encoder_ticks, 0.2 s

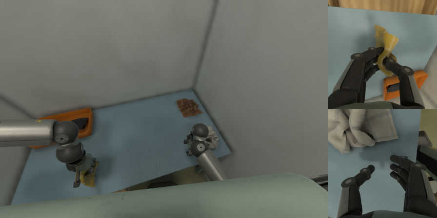R joints -11 11 -21 115 40 -101 161, 372 -197 846, 3 2 -100, -100 -5 -3, 36, tips 0 -28 145, 23 26 146, 0 26 146, -23 26 146. L joints 98 59 -137 136 -74 -27 82, 285 364 947, -4 27 -96, -12 96 27, 0, tips 0 6 143, 23 -5 145, 0 -12 147, -23 -5 145. Torso joints 871. Base. Head -6 53. Camera 128 -7 1590, 60 -6 -80, -10 -100 0
1920,2177,1806,3356,2508,904,3874,36,0,-28,145,23,26,146,0,26,146,-23,26,146,3167,2721,492,3592,1207,1742,2984,0,0,6,143,23,-5,145,0,-12,147,-23,-5,145,871,0,0,2048,1984,2647

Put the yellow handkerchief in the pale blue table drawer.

1920,2176,1807,3354,2508,905,3873,37,0,-28,145,23,27,146,0,26,146,-23,26,146,3168,2812,482,3599,1191,1708,2917,0,0,-1,140,23,-3,144,0,-3,144,-23,-3,144,872,0,0,2048,1984,2647
